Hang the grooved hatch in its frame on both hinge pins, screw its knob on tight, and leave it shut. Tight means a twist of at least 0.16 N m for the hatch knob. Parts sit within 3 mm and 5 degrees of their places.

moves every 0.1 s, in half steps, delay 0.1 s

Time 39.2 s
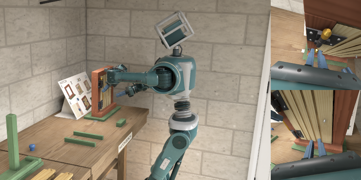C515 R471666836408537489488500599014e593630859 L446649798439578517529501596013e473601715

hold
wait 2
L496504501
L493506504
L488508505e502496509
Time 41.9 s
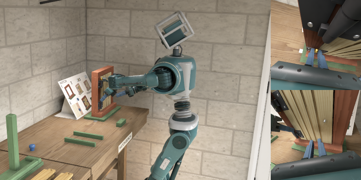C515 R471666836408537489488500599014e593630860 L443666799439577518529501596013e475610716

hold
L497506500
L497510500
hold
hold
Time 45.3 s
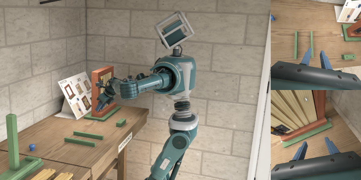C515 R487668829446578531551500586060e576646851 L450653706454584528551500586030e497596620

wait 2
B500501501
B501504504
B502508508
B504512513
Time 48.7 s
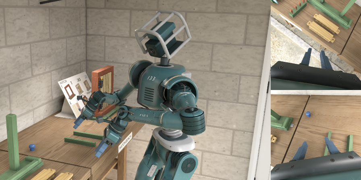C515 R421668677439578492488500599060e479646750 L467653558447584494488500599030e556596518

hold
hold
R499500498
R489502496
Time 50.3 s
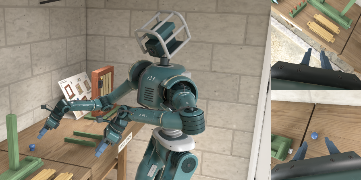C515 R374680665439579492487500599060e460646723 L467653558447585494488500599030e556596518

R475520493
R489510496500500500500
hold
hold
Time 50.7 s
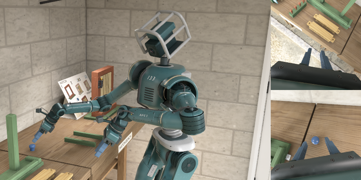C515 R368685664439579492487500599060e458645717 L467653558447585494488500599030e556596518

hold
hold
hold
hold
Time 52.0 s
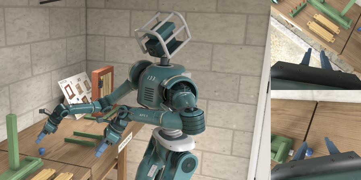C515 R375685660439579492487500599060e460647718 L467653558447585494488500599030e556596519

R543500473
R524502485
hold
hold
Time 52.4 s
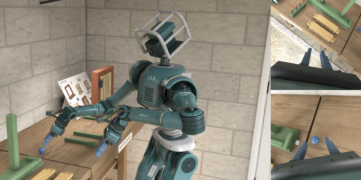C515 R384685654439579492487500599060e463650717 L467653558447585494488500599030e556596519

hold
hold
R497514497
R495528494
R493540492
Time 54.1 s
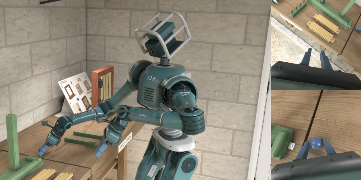C515 R379699651439579492487500599042e462651711 L467653558447585494488500599030e556596519

hold
hold
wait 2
R500490500
R500478500
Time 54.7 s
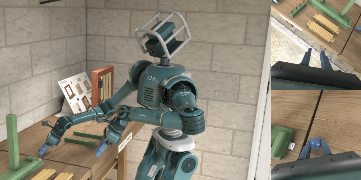C515 R379699651439579492487500599032e462651711 L467653558447585494488500599030e556596519

R500460503e498498504
R502446506500502503500
R509438519498506510500
R514436541496512520500
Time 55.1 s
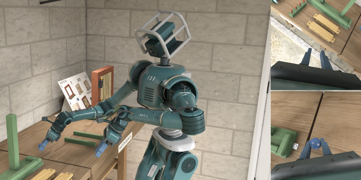C515 R379692651439579492487500599032e462651713 L467653558447585494488500599030e556596519

R524440567492518528500
R532442586489524539500
R538442599487526546500
R544440605484526548500
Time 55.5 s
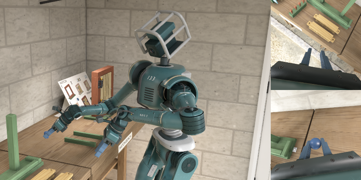C515 R384677665423564497500504600032e469653727 L467653558447585494488500599030e556596518

R545440609481526551500
R546440611481524554500e592494582
R547438612479520555500
R550438613478518557500
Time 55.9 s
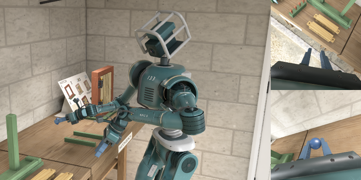C515 R394664688405531507514521597032e487652747 L467653558447584494488500599030e556596519

R552440611479516558500
R552442611480514557500
R553444610480510557500e569456549
R555446606480506557500e557454541
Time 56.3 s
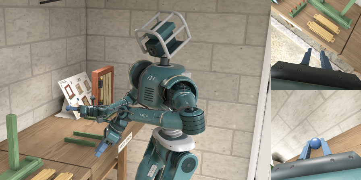C515 R405650712402492516511541590032e506645762 L467653558447585494488500599030e556596518

R553450600482504553500e546460532
R547456591484504548500e537470521
R535470568487502537500
R522482544494502524500
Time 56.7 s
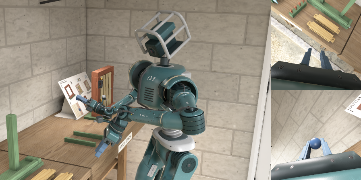C515 R417639733412458521494554584032e516635769 L467653558447585494488500599030e556596518

R511492525496502511500
hold
hold
hold
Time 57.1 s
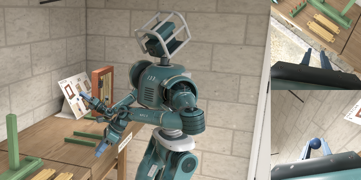C515 R420636739417449524489556582032e518634770 L467653558447585494488500599030e556596518

hold
B499499499
B495496494
B487491484
B477485472
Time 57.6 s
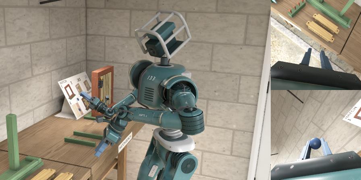C515 R421636742417449525490556582032e519634771 L467654560447585495490500599030e556596519

B468479461
B461474453
B456471447
B452470443
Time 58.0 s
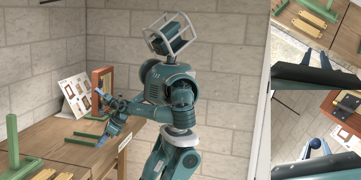C515 R444637771421450535500556583032e542634786 L466653585447585501502500600030e550596531

B451469441
B451469441
B454471444
B459474450
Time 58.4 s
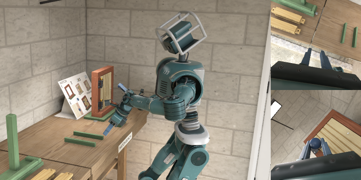C515 R483637808428450548515556581032e581634804 L471653621448585511520500598030e544596552

B465478458
B473482467
B482488477
B492494489
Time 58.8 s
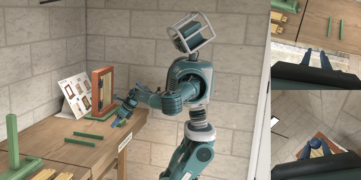C515 R512637827435449556524556579032e612634813 L479653643449584517531500595030e542596568

hold
hold
hold
hold
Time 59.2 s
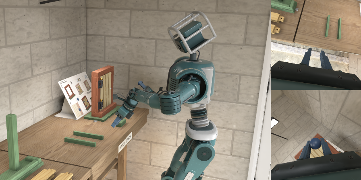C515 R514637829435449557525556579032e616634814 L478653645450585517532500595030e542596571

hold
hold
R487504503509500492500
R474508507521498484500
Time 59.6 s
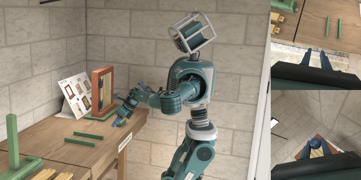C515 R514637829435449557525556579032e616634814 L479653645449585517532500595030e542596571

R454514511536498474500
R437520515551498467500
R429524519558496466500
R429524519559496467500
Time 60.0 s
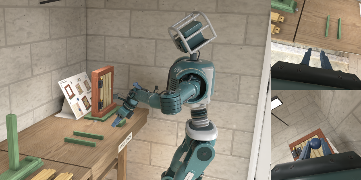C515 R503640832424449540532523592032e610632818 L479653645449585517532500595030e542596571

R429524516562496470500
R431526515564496473500
R435526517563494477500
R438524517561494482500
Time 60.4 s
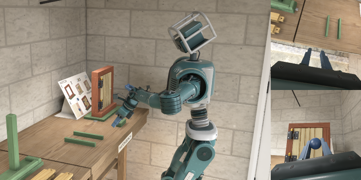C515 R487646835412453513529471591032e599629823 L479653645449585517532500595030e542596571

R441522514558494487500
R445522513555494490500
R451520514549492492500
R455518512543492494500
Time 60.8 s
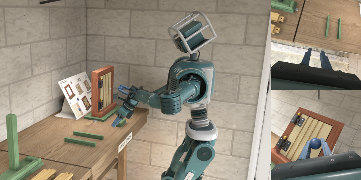C515 R475651839408461490520433572032e587631824 L479653645449585517532500595030e542596571

R461514510534494497500
R465510509526496499500
R474506507513498499500
R483502504504500499500e475496498
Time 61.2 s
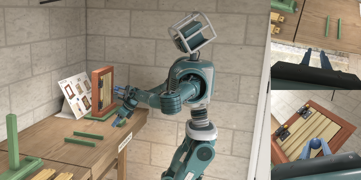C515 R468653841409466477516419556032e574634821 L479653645449585517532500595030e542596571

hold
R498498501
hold
hold
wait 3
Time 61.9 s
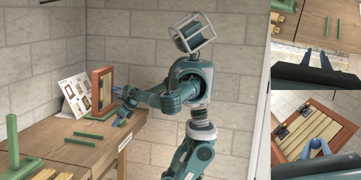C515 R465654841408467477516418554032e571633821 L479653645449585517532500595030e542596571

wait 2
R494502502
R488502505501498502500
R487502503
R491500502e487494501
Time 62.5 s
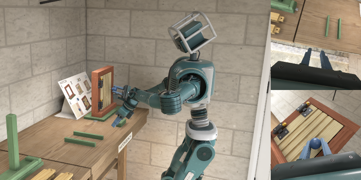C515 R464654842409467476516417554032e569634820 L479653645449585517532500595030e542596571

R496498501e493490504
R496498501e493494501
R493502501e490496498
R494502502e489498499
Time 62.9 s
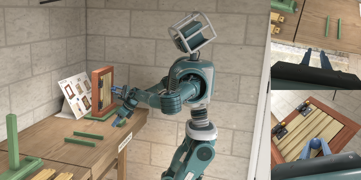C515 R462654842409467476516417554032e566633820 L479653645449584517532500595030e542596571

R494498502
R494500502
R496500501
hold
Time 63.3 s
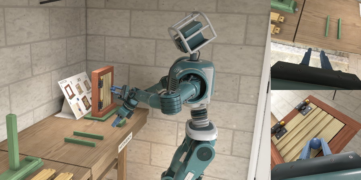C515 R461654843409467476516417554032e564633820 L479653645449585517532500595030e542596571

hold
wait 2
R500500500497500500500
hold
R497500500500500500500
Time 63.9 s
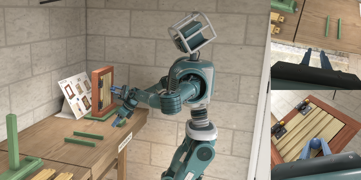C515 R461654843409467476516417554032e564633820 L479653645449585517532500595030e542596571

R493500501
R491500502
R493500501
R496500501486504502500e500498500
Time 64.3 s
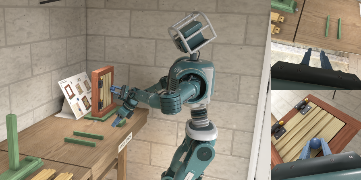C515 R460654843409467476516418555033e562633819 L479653645449585517532500595030e542596571

R497498503466508503500
R497498505442512503500
R497500505423516503500
R498500507412514502500
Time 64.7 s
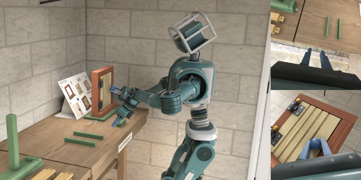C515 R460654844409460490522433571032e565634819 L479653645449584517532500595030e542596571

R498502507405510500500e544516499
R498502504402506500500
R498504504402500500500
R498504501404494499500
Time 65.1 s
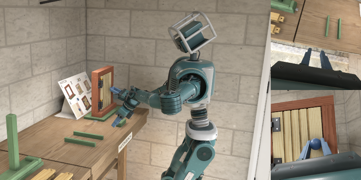C515 R460654845410465527531494595033e574638819 L479653645449584517532500595030e542596571

R498506501405490500500
R499504498405486503500
R497504497406482508500
R499504496407480512500
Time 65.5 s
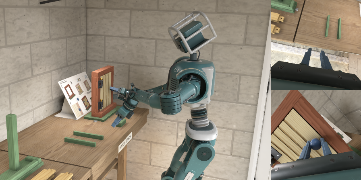C515 R460655845409490539526560576033e581635821 L479653645449584517532500595030e542596571

R499502496407482518500
R499500496403490526500
R499500496396498532500e509542474
R499500496390500535500
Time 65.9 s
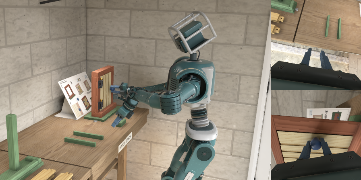C515 R460655845405502531508598519032e584636821 L479653645449585517532500595030e542596571

R499498498389500533500
R499498498389500533500
R499498498397500531500
R499498498438500520500
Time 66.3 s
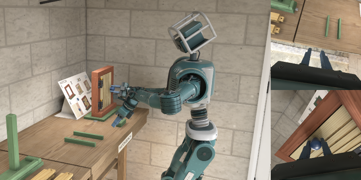C515 R460655845405501530482579441032e585647813 L479653645449585517532500595030e542596571

R500498497477500507500
hold
hold
R503500497455500512500
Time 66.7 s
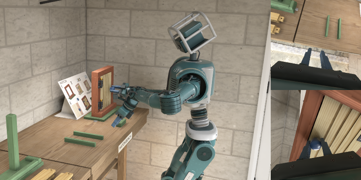C515 R460655845405501530476556421032e585649811 L479653645449585517532500595030e542596571

R507500496409500529500
R507500496391500534500
R503500497390498535500
R500500497390498535500
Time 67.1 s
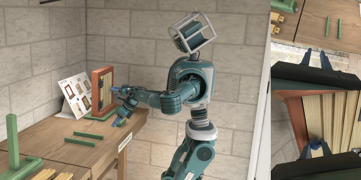C515 R461655845405501531469503405032e585652808 L479653645450585517532500595030e542596571

R500500497390500535500
R500500497390500535500
R499500498388500536500
R499498498387500535500
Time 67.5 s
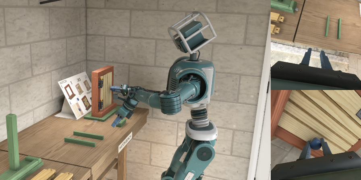C515 R461655845405501531476433430032e585654805 L479653645449585517532500595030e542596571

R499498498389500533500
R499498498390500532500
R499498498389500533500
R499498498389500533500e496506493
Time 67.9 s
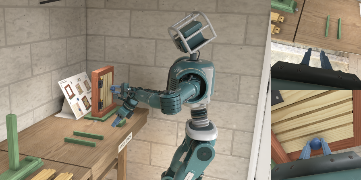C515 R461655845405501530501400505032e584655804 L479653645450585517532500595030e542596571

R499498498391500534500
R499496498390500535500e494508490
R500496500390500535500
R500496500390500535500e482526460
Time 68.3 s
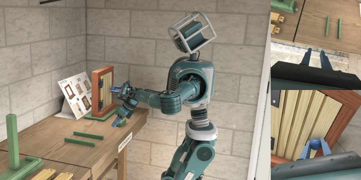C515 R460656845405501531526450582032e583658801 L479653645450585517532500595030e542596571

R501498502390500535500e464538431
R503496500390500535500e439544402
R501496502391500536500e413534385
R503496503391502536500e384514376
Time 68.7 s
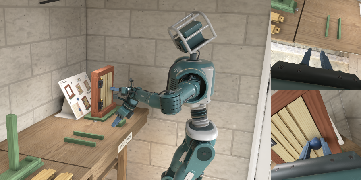C515 R460656844405502530529535589032e574665787 L479653645449585517532500595030e542596571

R503496503394502534500e371486382
R504496505413504528500e365458400
R504498507431504521500e355426419
R504500507439504518500e351394441
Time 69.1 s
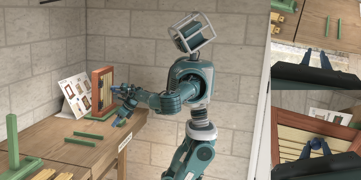C515 R460655844404501529513592538032e548663762 L479653645450585517532500595030e542596571

R502502509441504517500e363368471
R502504509439504516500e382354502
R502504506438504514500e406348529
R502506506438502514520e432352553
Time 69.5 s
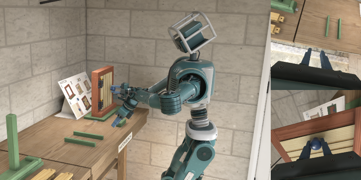C515 R460655844405500530498600493032e519637755 L479653645449584517532500595030e542596571

R500506503455500510500e464394550
R498504501479500503500
hold
hold
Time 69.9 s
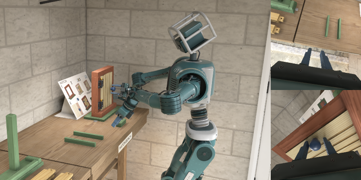C515 R460655844405501530489592461053e510615763 L479653645449584517532500595030e542596571

R500500503502500499500
hold
R501500502502500499500
R503498497533500490500e498494501
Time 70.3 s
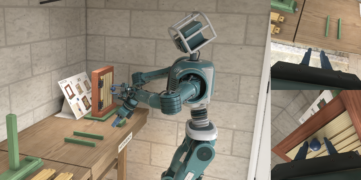C515 R460655844405502530489592461052e510615763 L479653645449585517532500595030e542596571

R506496495578498474500
R505494496604498468500
R503500497610498465500
R502502499610500465500
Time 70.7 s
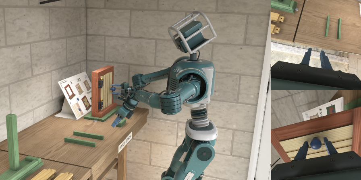C515 R461654844405502530505599509052e511619760 L479653645449585517532500595030e542596571

R502502499610500465500
R500500500610498465500
R500500500610498465500
R501502502610498465500
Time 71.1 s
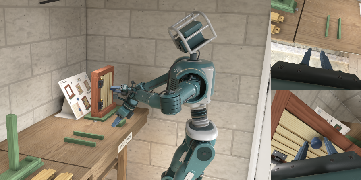C515 R461655843405502530526556579052e517632755 L479653645450585517532500595030e542596571

R501502502610498465500
R500500500610498465500
R500500500611498467500e534542500
R501500502611498467500
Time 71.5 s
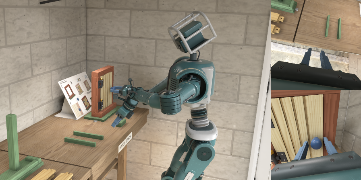C515 R461655844405502530528472592052e525644753 L479653645450585517532500595030e542596571

R501500502610500465500
R501500502610500465500
R501498502610498465500e540536513
R500500500610498465500
